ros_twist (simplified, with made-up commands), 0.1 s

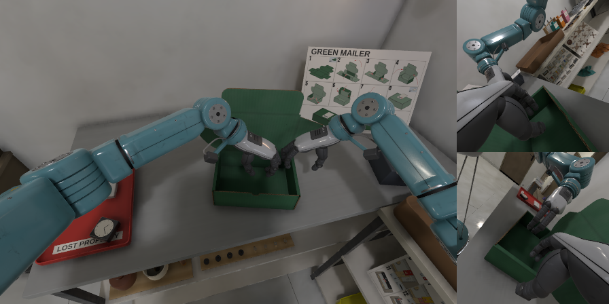R 518 -207 926, 0 0 -100, 18 98 0, 59, tips 15 10 124, 21 84 125, 4 84 125. L 485 -85 939, -1 -10 -99, 4 99 -10, 26, tips 15 -26 124, 21 -68 125, 4 -67 125. Base. Head 0 48. Camera 132 1 1410, 67 0 -74, 0 -100 0

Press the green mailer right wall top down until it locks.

right_twist: {linear: {x: -0.003, y: -0.010, z: 0.009}, angular: {x: 0.00, y: 0.00, z: 0.00}}
right_gripper: {position: 0.059}
right_thumb: {thumb_x: 0.000, thumb_y: 0.000, thumb_z: 0.000}
right_index: {index_x: 0.000, index_y: 0.000, index_z: 0.000}
right_middle: {middle_x: 0.000, middle_y: 0.000, middle_z: 0.000}
left_twist: {linear: {x: 0.073, y: 0.194, z: 0.031}, angular: {x: 0.26, y: -0.02, z: -0.03}}
left_gripper: {position: 0.026}
left_thumb: {thumb_x: 0.000, thumb_y: 0.000, thumb_z: 0.000}
left_index: {index_x: 0.000, index_y: 0.000, index_z: 0.000}
left_middle: {middle_x: 0.000, middle_y: 0.000, middle_z: 0.000}
cmd_vel: {linear: {x: 0.000, y: 0.000}, angular: {z: 0.00}}
head: {pan: 0.00, tilt: 0.00}
